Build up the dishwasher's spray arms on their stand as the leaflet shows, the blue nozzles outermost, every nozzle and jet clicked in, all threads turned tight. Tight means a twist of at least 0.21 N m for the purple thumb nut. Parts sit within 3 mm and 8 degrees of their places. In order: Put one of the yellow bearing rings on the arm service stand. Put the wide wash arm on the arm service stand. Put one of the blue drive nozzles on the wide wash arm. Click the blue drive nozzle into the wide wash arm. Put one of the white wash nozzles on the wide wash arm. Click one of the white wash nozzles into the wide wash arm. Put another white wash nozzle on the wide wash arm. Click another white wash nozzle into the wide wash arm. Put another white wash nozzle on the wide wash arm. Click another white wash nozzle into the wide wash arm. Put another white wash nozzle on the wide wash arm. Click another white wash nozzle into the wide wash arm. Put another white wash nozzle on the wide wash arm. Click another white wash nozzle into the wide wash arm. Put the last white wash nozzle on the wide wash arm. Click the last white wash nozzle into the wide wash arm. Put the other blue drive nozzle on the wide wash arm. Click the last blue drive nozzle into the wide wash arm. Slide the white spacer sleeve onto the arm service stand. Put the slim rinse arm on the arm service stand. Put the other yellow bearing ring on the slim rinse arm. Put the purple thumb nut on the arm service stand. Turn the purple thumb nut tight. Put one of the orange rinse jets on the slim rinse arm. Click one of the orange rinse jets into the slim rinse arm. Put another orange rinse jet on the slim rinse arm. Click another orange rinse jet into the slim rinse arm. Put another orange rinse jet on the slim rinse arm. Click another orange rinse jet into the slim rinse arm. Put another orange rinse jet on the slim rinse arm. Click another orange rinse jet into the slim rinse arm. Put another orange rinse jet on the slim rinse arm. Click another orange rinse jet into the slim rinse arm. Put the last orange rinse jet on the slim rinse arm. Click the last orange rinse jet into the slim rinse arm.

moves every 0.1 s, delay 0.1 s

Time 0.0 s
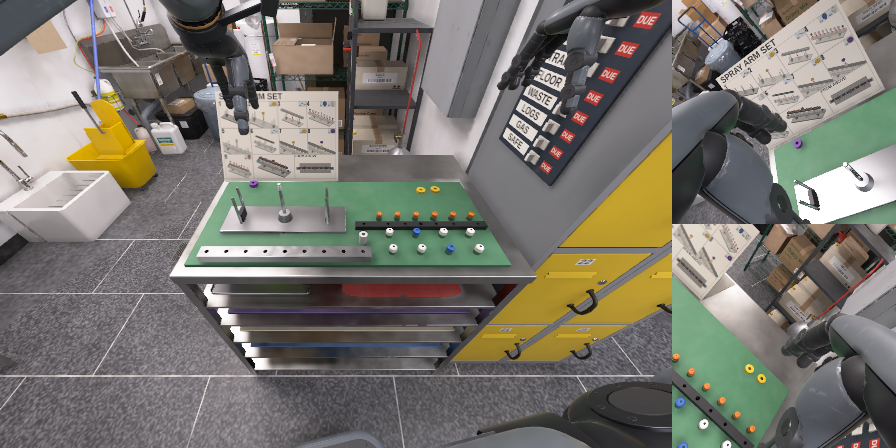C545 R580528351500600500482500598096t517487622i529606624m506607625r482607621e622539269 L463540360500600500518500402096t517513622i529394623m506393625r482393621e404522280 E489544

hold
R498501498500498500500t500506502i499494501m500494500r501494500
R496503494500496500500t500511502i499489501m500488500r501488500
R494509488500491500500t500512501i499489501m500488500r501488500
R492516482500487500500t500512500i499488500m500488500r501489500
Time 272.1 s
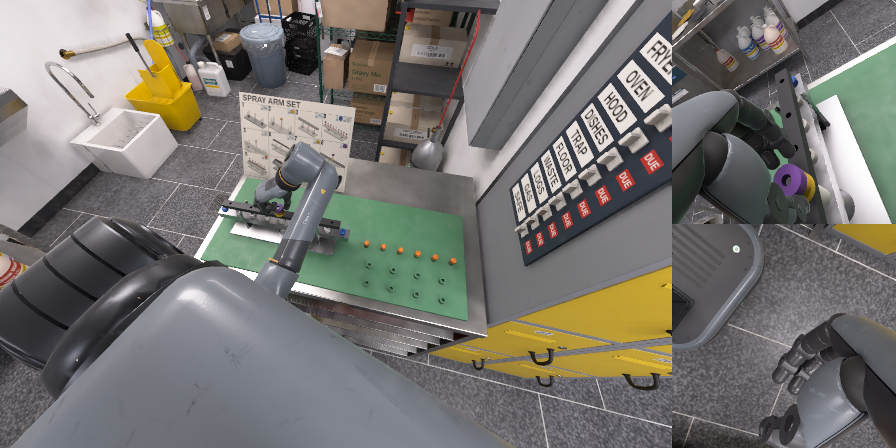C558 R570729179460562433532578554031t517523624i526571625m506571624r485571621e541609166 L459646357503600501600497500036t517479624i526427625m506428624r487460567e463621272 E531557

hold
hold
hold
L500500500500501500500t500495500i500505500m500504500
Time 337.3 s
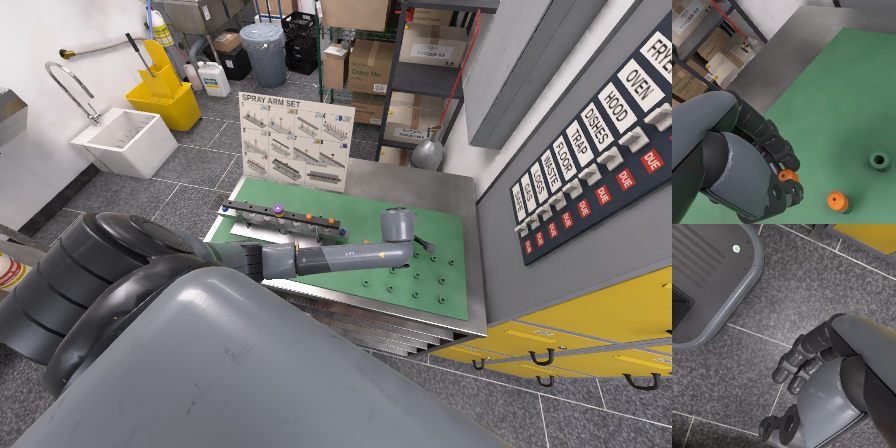C558 R570728179460562433532578554031t517523624i526571625m506571624r485571621e541609165 L549662347501600500454500411008t517466623i524442625m506442624r486457556e451613298 E531557

L459484527500496501500
L458483524500496501500t501494498m500502499
L455484520500496500500t501492498m500503499
L453483516500495500500t501491497i500505498m500504498e465489497
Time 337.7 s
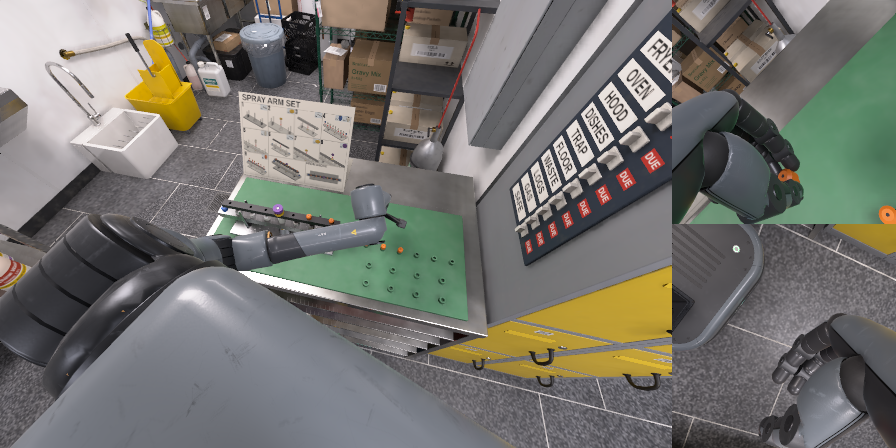C558 R570728179460562433532578554031t517523624i526571625m506571624r485571621e541609165 L530655357500600500460500408008t517466623i524442625m506442625r486457556e437610298 E531557

L452483511500495501500t501490497i500506498e464487496
L452483507500496501500t501488496i499507498m500505497
L451484503500496500500t502485495i499508497m500507497
L451484498500496500500t502484495i499509497
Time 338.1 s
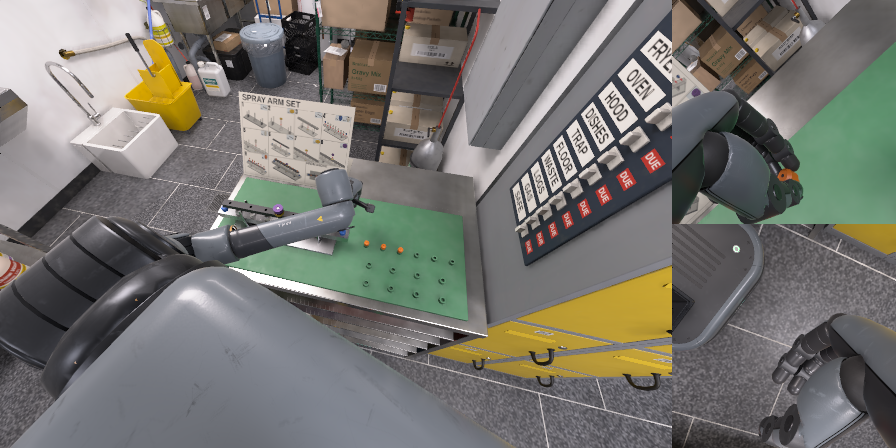C558 R570728179460562433532578554031t517523624i526571625m506571624r485571621e541609165 L509648361500600500466501406007t517466623i524442625m506442624r486457556e420604294 E531557

L452484494500496501500m500507497
L452484491500496501500
L452485490499496500500t502486495
L453485490499496500500
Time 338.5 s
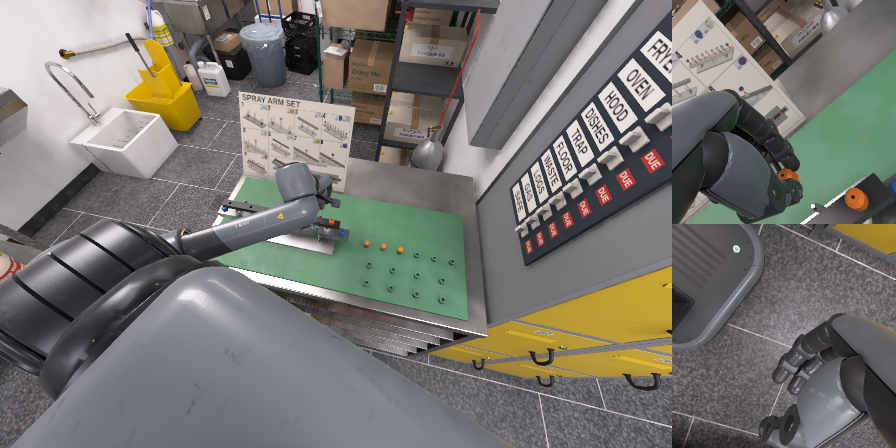C558 R570728179460562433532578554031t517523624i526571625m506571624r485571621e541609165 L488641358501600500472500404007t517465623i524442625m506442624r486457556e405595284 E531557

L455487491500496501500t502488496i499508497m500506497
L463495492500497501500
L473504494500498501500i499507497e487486481
L484512497500498500500
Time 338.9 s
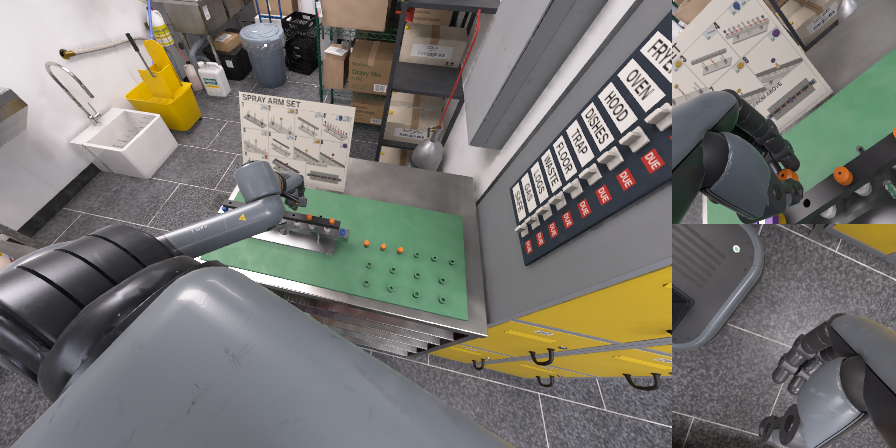C558 R570728179460562433532578554031t517523624i526571625m506571624r485571621e541609166 L472638354500600500476500403007t517466623i524442624m506442624r486457556e395587273 E531557

L493515500500499500500
L499511500t501488496m500505498
Lt501490497i500506498m500504498
hold
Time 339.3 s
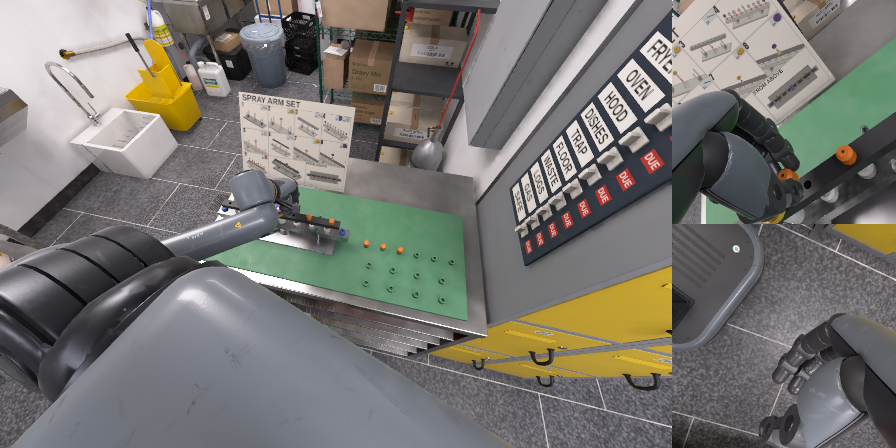C558 R570728179460562433532578554031t517523624i526571625m506571624r485571621e541609165 L470643354500600500477500403007t517465623i524442624m506442624r486457556e395588271 E531557

hold
L502505498502500500500m500505498
L504511497503500499500
L503511499502500499500
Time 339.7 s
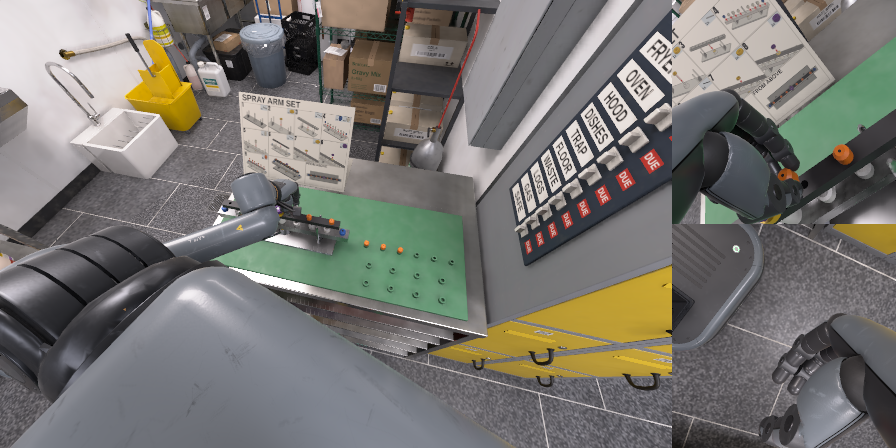C558 R570728179460562433532578554031t517523624i526571625m506571624r485571621e541609165 L471645353501600503477503403007t517466623i524442624m506442624r486457556e396589269 E531557

L500509503
L499508503
L500507500
L500504499
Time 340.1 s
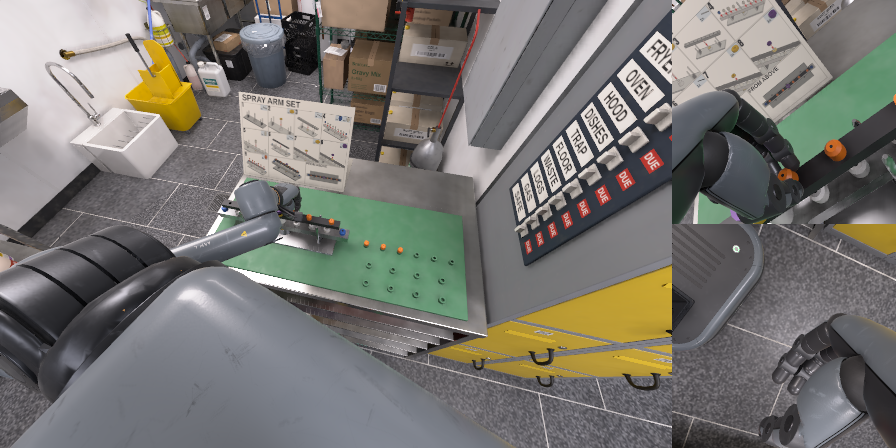C558 R570728179460562433532578554031t517523624i526571625m506571624r485571621e541609165 L471649354501600503477503403007t517466623i524442624m506442624r486457556e397591269 E531557

hold
hold
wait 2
Lt501495499i500503499m500503499
Lt500499500i500501500m500501500
